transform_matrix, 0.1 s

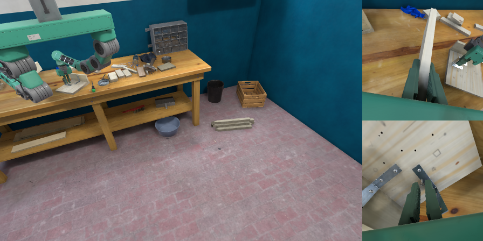R 557 90 829, -4 8 -100, -34 94 9, 12. L 591 324 990, 64 -52 -57, -64 -77 -1, 14. Base. Camera -1303 -25 1604, 68 -37 -64, -52 -86 -5
right matrix: -0.939 -0.343 -0.035 0.557 -0.345 0.935 0.081 0.090 0.005 0.088 -0.996 0.829; gripper: 0.012
left matrix: 0.438 -0.635 0.636 0.591 -0.366 -0.772 -0.519 0.324 0.821 -0.005 -0.571 0.990; gripper: 0.014
base: 0.000 0.000 0.000

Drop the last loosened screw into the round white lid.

right matrix: -0.963 -0.268 -0.025 0.559 -0.270 0.959 0.082 0.090 0.002 0.086 -0.996 0.819
left matrix: 0.437 -0.635 0.637 0.591 -0.365 -0.772 -0.520 0.325 0.822 -0.005 -0.570 0.990; gripper: 0.000
